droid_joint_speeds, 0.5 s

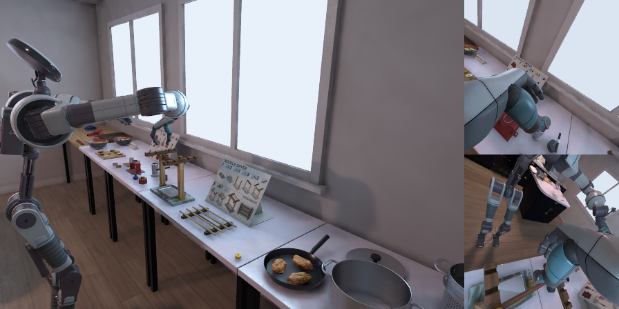R joints 119 41 -110 93 -38 75 80, 626 -105 1182, 9 13 -99, -74 67 2, 41, tips 21 27 153, 33 88 154, 10 89 154. L joints 72 97 -65 129 40 -36 126, 616 431 1230, 58 -58 -58, -70 -71 0, 47, tips 21 -24 153, 30 -91 155, 6 -91 154. Torso joints 548. Base. Camera -161 -1717 1577, 62 74 -26, 77 -63 3

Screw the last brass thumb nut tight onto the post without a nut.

[-0.08, 0.19, 0.01, -0.04, -0.25, 0.44, -0.76, 0.66, 0.000, 0.000, 0.000, 0.000, 0.000, 0.000, 0.000, 0.000, 0.000, 0.00, 0.00, 0.00, 0.00, 0.00, 0.00, 0.00, 0.61, 0.000, 0.000, 0.000, 0.000, 0.000, 0.000, 0.000, 0.000, 0.000, -0.001, 0.000, 0.000, 0.000]
